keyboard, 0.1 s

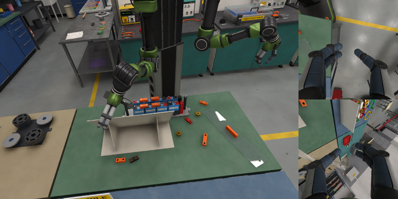R -234 537 438, -46 61 -65, 24 -62 -75, 34, tips 0 -26 146, 12 25 146, -12 25 147. L 670 593 913, 0 100 0, 99 0 17, 29, tips 0 24 145, 12 -22 146, -12 -22 146. Base. Camera 859, -5 69 73, 100 7 0

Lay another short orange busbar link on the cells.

R> a6 f14 s12 i2 l1
